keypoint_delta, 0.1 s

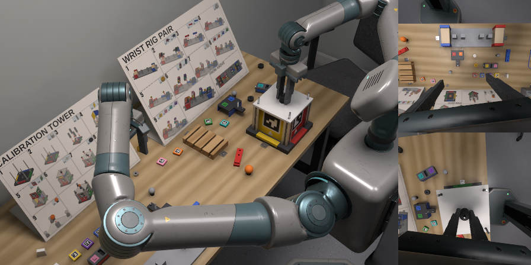R 267 1116 1255, -1 100 -1, 59 0 -80, 27. L -222 1017 870, 0 100 0, -51 0 -86, 128. Base. Camera 1275, -2 71 70, 100 3 0

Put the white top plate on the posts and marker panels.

R500501500491500513509501489 L500500500500500500500500500 B500500500
